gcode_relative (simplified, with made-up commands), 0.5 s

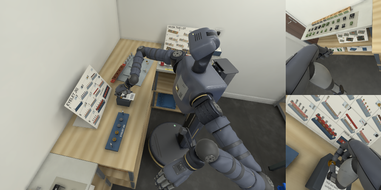R 497 -193 103, 0 1 -100, 95 -30 0, 3, tips 18 33 106, 18 58 108, 7 44 64, -10 42 57, -22 41 52. L 327 442 316, 0 0 -100, -97 -26 0, 96, tips 15 12 123, 21 -106 124, 4 -106 125, -13 -107 122, -28 -104 102. Base. Camera 475 560 990, -13 -64 -76, -98 17 2

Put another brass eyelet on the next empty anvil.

T1 G91 G1 X22.6 Y118.7 Z-1.9 A0.0 B-0.2 C5.7 S0.0
